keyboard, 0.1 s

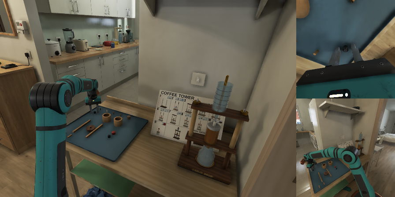R -392 656 1067, 0 100 0, -94 0 -34, 35. Base. Camera 676, 2 44 90, 100 -4 0

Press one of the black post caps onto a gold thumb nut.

-
